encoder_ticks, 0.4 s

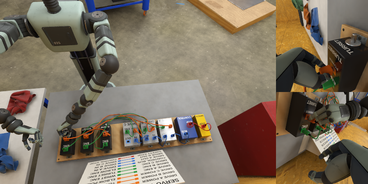R joints 112 2 -16 76 -59 11 -117, 659 -132 1020, 87 12 -49, -23 96 -16, 20, tips 12 16 104, 12 62 105, 5 36 62, -8 34 55. L joints 91 14 48 80 -4 13 -129, 605 -31 913, 69 -2 -72, 0 100 -3, 3, tips 10 -31 103, 12 -55 106, 5 -38 52, -9 -36 47. Torso joints 815. Base. Camera 828 319 1778, -48 9 -87, 12 99 4
3321,2067,1863,2908,1377,2176,716,20,12,16,104,12,62,105,5,36,62,-8,34,55,3080,2203,2594,2959,2001,2192,582,3,10,-31,103,12,-55,106,5,-38,52,-9,-36,47,815,0,0,2048

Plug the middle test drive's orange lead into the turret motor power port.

3318,2067,1865,2899,1380,2172,722,20,12,16,104,12,62,106,5,37,62,-8,34,55,3058,2202,2579,2933,1996,2179,576,0,18,-62,85,21,-16,84,5,-38,52,-9,-36,47,815,0,0,2048
